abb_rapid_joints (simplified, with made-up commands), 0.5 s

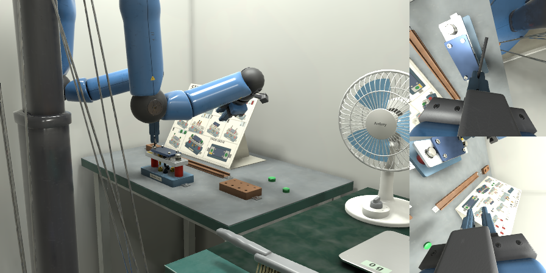R joints 14 -5 110 56 -98 -167, 439 -115 226, 21 79 -57, 15 56 82, 20. L joints -38 -15 120 0 -105 -84, 284 59 135, 0 0 -100, -85 52 0, 4. Torso joints 808. Base. Camera -602 -1268 511, 62 75 -23, 77 -64 0
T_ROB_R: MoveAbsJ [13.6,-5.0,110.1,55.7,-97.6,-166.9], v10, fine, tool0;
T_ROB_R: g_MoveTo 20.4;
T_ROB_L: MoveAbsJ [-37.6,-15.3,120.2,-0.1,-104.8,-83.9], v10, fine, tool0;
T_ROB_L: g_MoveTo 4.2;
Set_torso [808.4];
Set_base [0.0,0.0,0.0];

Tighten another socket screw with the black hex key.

T_ROB_L: MoveAbsJ [-38.0,-14.2,120.3,-0.1,-106.0,-54.7], v20, fine, tool0;
T_ROB_L: g_MoveTo 0.0;
Set_base [-0.1,0.0,0.0];
